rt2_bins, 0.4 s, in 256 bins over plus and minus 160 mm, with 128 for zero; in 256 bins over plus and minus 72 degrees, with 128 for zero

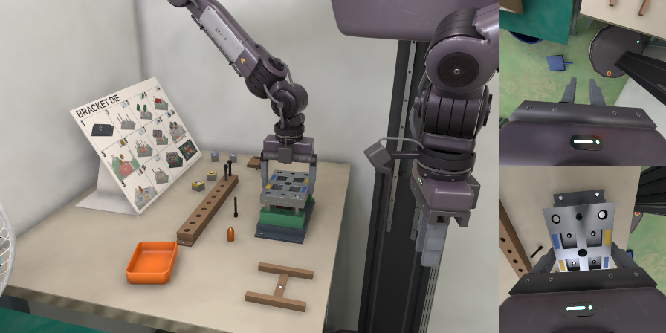R 76 -240 91, -1 0 -100, -38 93 1, 100. L 299 138 186, 1 0 -100, -86 -50 0, 24. Camera 841 251 531, -72 -57 -39, -62 79 -1

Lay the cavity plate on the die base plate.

0 128 128 114 128 128 128 46 128 128 128 128 128 128 199
